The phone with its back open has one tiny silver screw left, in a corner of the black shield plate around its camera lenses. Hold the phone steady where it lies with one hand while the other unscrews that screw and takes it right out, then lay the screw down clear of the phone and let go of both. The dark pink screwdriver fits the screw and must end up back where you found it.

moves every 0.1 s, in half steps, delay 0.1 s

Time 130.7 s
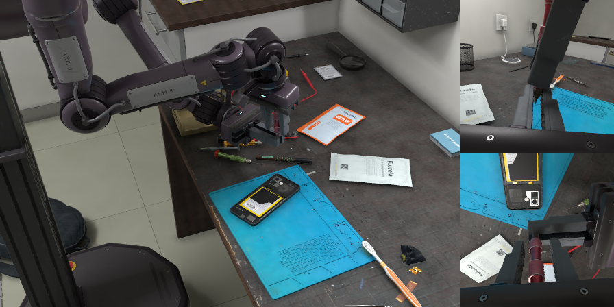C538 R519680499513598515423500564031e425641472 L521686497577501436436491424009e422632575

R498502498 L491496495476500520500
R496504498 L494498497478500518500
L496498498485500512500
R498500500
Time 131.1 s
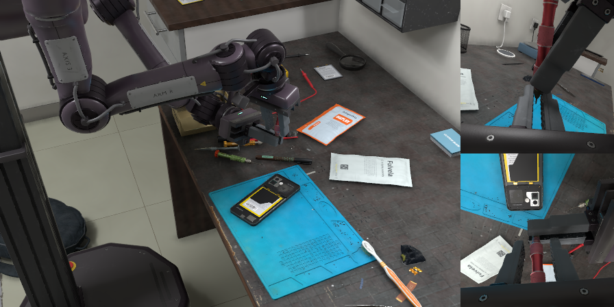C538 R519681499513598515423500564031e424641471 L520685496576500436439469427009e421633575

hold
R498498500500500500469
hold
hold
hold
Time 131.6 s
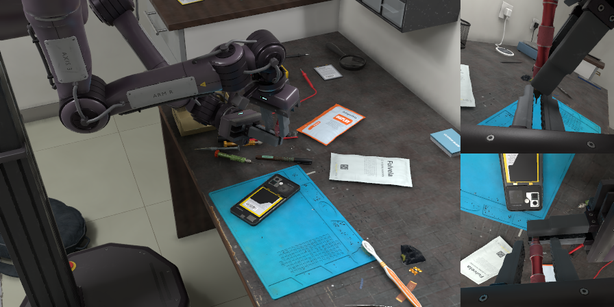C538 R519681499513598515423500564031e425641472 L520686496576500436439468428009e421633575

hold
hold
L498496500
hold
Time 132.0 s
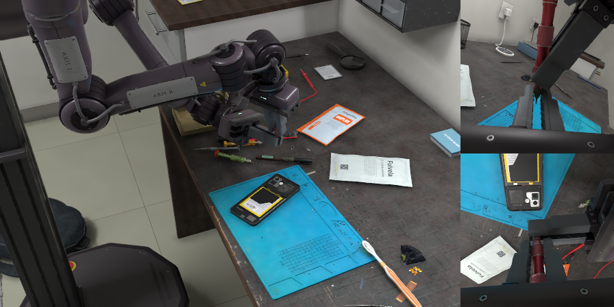C538 R519681499513598515423500564015e425641471 L520686496576500436439468427008e420633575

hold
hold
L498498500500500500518
hold
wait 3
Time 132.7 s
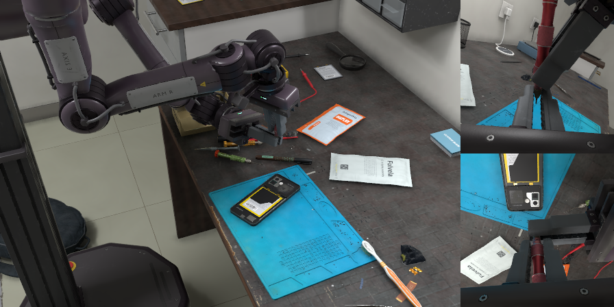C538 R519681499513598515423500564015e424641471 L520685496576501436439468427017e421633575

hold
L487498509
L468498525
L452498541504500500500
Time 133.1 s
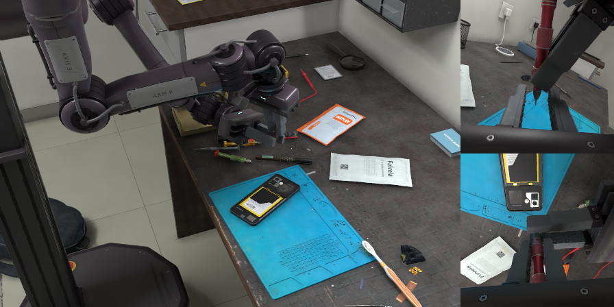C538 R519681498513598515423500564015e424641472 L519685497576501436439468427026e419634579

L441494550508502501500
R499502492496496500500 L439490550517502504500
R502510476490490501500 L446488543525504508500
R506516459482484504500 L450486539531506509540
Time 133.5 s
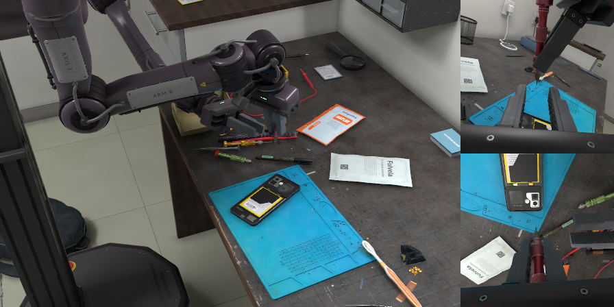C538 R519681497512598513422501562015e426641470 L506684508576509435439474425026e412630599

R509520447478480506500 L451486537533506509540
R510522441476478506500 L453486537531504509540
R508522439474476505500 L455486536529504507540
R508522441472476505500 L457486534527504507540
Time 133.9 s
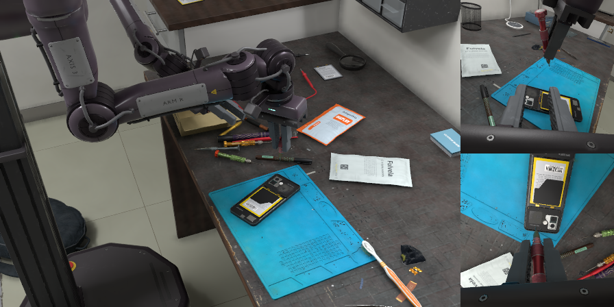C538 R522686486507600498413507548015e432642461 L496681516572530438438488422038e409620614

R508522439473476507500 L461488530525504506532
R510522439475476506500 L468490525521504506500
R512522441474476505500 L476492520517504504500
R512522441474476505500 L483494512510502503500
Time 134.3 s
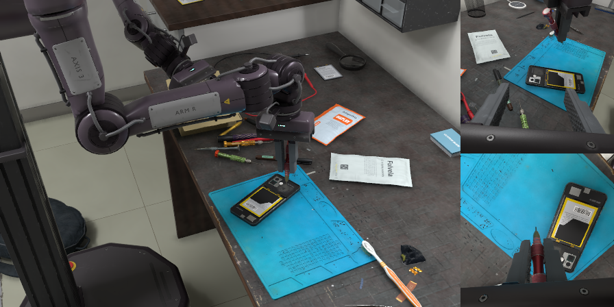C538 R524692472505598479405511529015e439640450 L488679523569544442436499423073e406614622

R510520439475476506500
R510520439475476506500 L496498500
R512520441474476505500
R513520443474476505500
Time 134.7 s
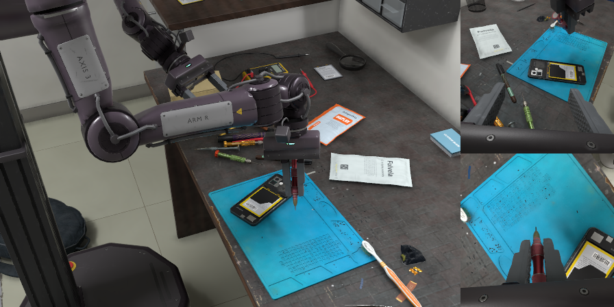C538 R527697459506592460401510509015e445636439 L487679524568547443436500423077e406613623

R513518443475476506500
R513518443475476506500
R513518443474476505500
R513520445474478505500
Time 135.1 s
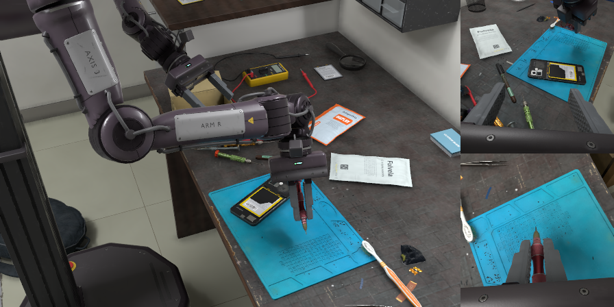C538 R530701446511582444401505488015e452630430 L487679524568547443436500423077e406613623

R513522447474480503500
R511524451472482499500
R510524457471486495500
R508522463475488492500
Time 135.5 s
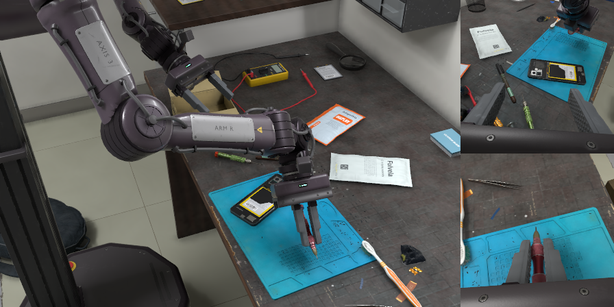C538 R533707434519569430404500474015e461623427 L487679524568547443436500423077e406613623

R507518469479490492500
R506516475481492494500
R502512482485494495500
R501510490492496497500
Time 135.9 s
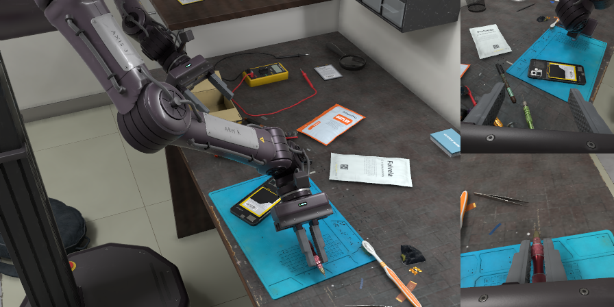C538 R536712427528556422406500467015e467621430 L487679524568547443436500423077e406613623

R500512496
R498512500
R498510502500500500500
R498506502
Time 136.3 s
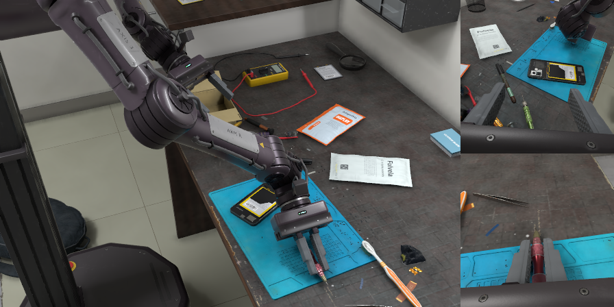C538 R536714426529553421406500466015e468622433 L487679524568547443436500423077e406613623

R496502502
L498500500
hold
hold
hold
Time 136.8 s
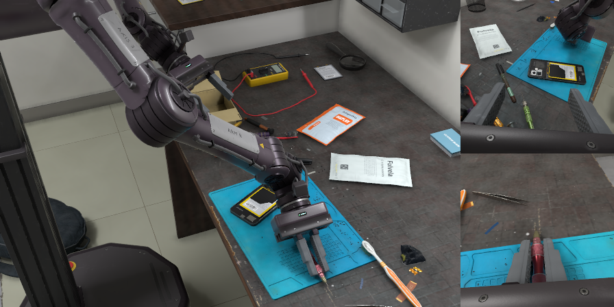C538 R536715426529553420406500466015e468622433 L487679524568547443436500423077e406613623

R498498500500500500500
hold
hold
hold
R498498500500500500514
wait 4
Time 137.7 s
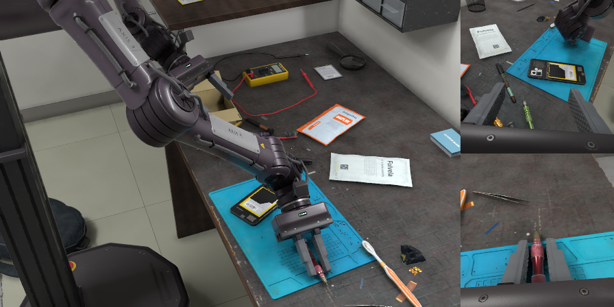C538 R536715426529553420406500466028e468622433 L487679524568547443436500423077e406613623

hold
hold
R498480502502496500500
R498456502502488500500
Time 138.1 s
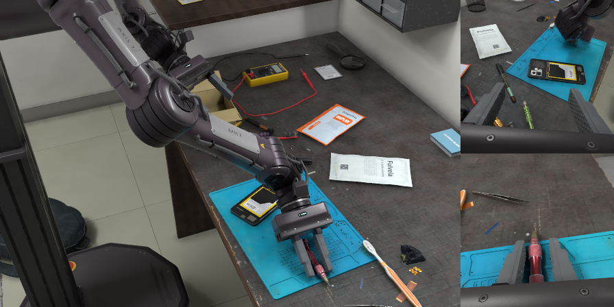C538 R536713426530553421406500465029e467621431 L487679524568547443436500423077e406613623

R499444492502480500500
R500446484502472502540
R500452480500468502540
R500458480502468502540
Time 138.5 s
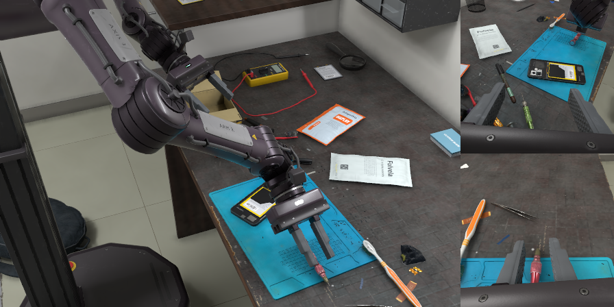C538 R536702423544555429415500447031e466611416 L487679524568547443436500423077e406613623

R500462478502466502540
R500462478502466502532
R498462480502468502500
R496464480502470500500
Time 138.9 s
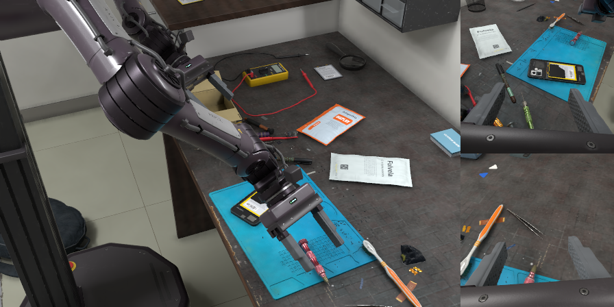C538 R537694419560557443431500427077e466594404 L487679524568547443436500423077e406613623

R496468482502472500500
R497472486500476500500
R497476488500480500500
R497482492500484502500
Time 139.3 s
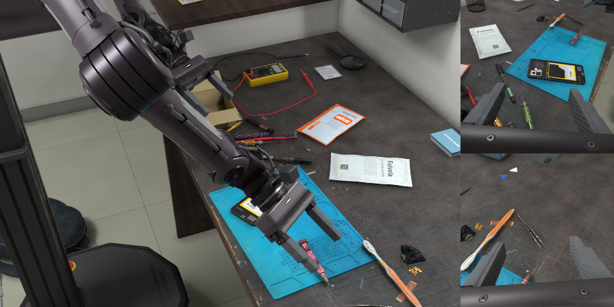C538 R536688415569558456446500416077e463584398 L487679524568547443436500423077e406613623

R498488496500490500500
R498494500
hold
R498498500500500500500
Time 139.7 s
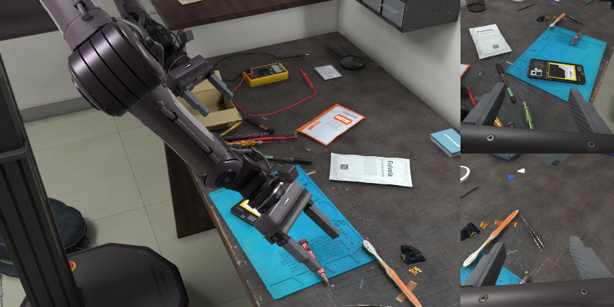C538 R536687415571558459450500414077e462582397 L487679524568547443436500423077e406613623

hold
hold
hold
hold
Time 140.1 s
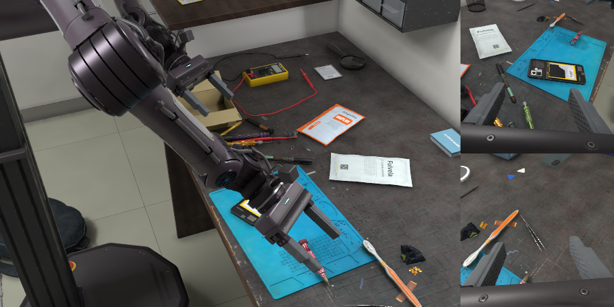C538 R536687414571558459450500414077e462582397 L487679524568547443436500423077e406613623

hold
hold
hold
hold
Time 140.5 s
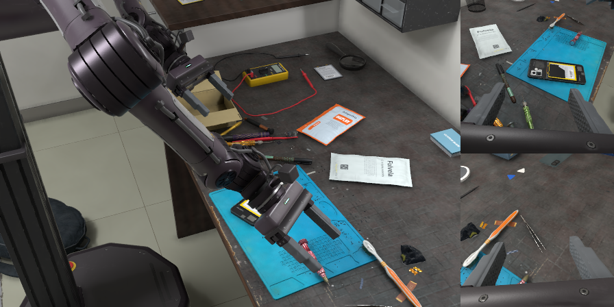C538 R536687414571558459450500414077e462582397 L487679524568547443436500423077e406613623

done
